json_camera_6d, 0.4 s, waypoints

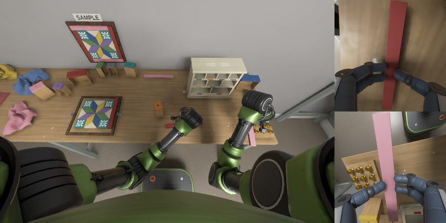R 430 65 670, 11 44 89, -99 -7 15, 15, tips 0 -17 129, 12 15 131, -12 15 131. L 103 80 800, 1 50 87, -12 -86 49, 15, tips 0 16 129, 12 -16 130, -12 -16 131. Base. Head 0 60. Camera 747, 0 -50 -87
{"right": {"position": [0.430, 0.065, 0.670], "rotation": [-0.127, 0.894, -0.431, -0.986, -0.067, 0.151], "gripper": 0.015, "thumb": [0.000, -0.017, 0.129], "index": [0.012, 0.015, 0.131], "middle": [-0.012, 0.015, 0.131]}, "left": {"position": [0.103, 0.080, 0.800], "rotation": [-0.993, 0.107, -0.055, -0.121, -0.861, 0.494], "gripper": 0.015, "thumb": [0.000, 0.016, 0.129], "index": [0.012, -0.016, 0.130], "middle": [-0.012, -0.016, 0.131]}, "base": [0.000, 0.000, 0.000], "head": [0.000, 1.046]}

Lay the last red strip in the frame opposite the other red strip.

{"right": {"position": [0.366, 0.037, 0.674], "rotation": [0.082, 0.901, -0.426, -0.988, 0.129, 0.082], "gripper": 0.000, "thumb": [0.000, -0.011, 0.125], "index": [0.012, 0.010, 0.128], "middle": [-0.012, 0.012, 0.130]}, "left": {"position": [0.087, 0.029, 0.731], "rotation": [-0.986, 0.145, -0.078, -0.165, -0.853, 0.495], "gripper": 0.000, "thumb": [0.000, 0.011, 0.127], "index": [0.012, -0.012, 0.129], "middle": [-0.012, -0.012, 0.129]}, "base": [0.000, 0.000, 0.000], "head": [0.003, 1.046]}
